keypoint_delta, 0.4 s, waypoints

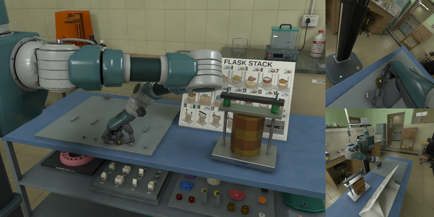R -172 543 876, -1 100 0, -99 -1 -11, 23, tips 16 20 106, 16 74 107, 6 44 75, -10 40 66, -22 39 59. Base. Camera 1397, -1 41 91, 100 2 0

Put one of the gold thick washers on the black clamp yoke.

R499502500495501500509501502t501505500i501494500m501500500r500500500l500500500 B500500500
